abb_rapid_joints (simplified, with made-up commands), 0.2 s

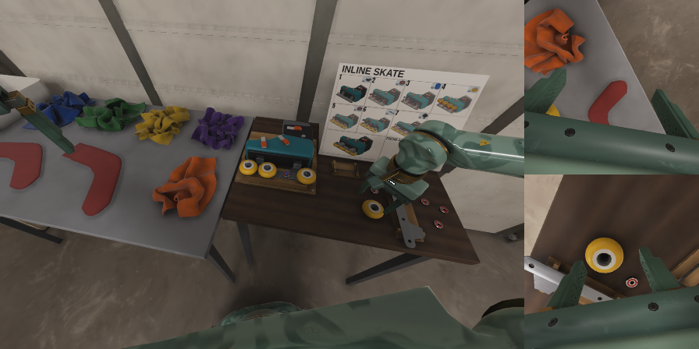R joints 97 81 -108 126 -129 88 -97, 363 -365 863, 1 0 -100, 88 47 1, 68. L joints 146 66 -116 118 155 -120 117, 397 320 1109, 0 0 -100, -45 89 0, 110. Torso joints 289. Base. Camera 158 -13 1316, 60 -10 -80, -16 -99 0
T_ROB_R: MoveAbsJ [97.2,81.2,-108.1,126.3,-128.6,87.8,-96.8], v10, fine, tool0;
T_ROB_R: g_MoveTo 68.5;
T_ROB_L: MoveAbsJ [145.8,66.2,-115.8,117.5,154.9,-120.4,116.9], v10, fine, tool0;
T_ROB_L: g_MoveTo 110.0;
Set_torso [289.1];
Set_base [0.0,0.0,0.0];

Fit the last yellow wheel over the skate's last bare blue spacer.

T_ROB_R: MoveAbsJ [95.1,83.7,-108.9,125.9,-129.8,85.3,-94.6], v150, fine, tool0;
T_ROB_L: MoveAbsJ [145.8,66.1,-115.8,117.6,154.9,-120.4,117.0], v10, fine, tool0;
Set_base [-0.1,0.1,0.0];
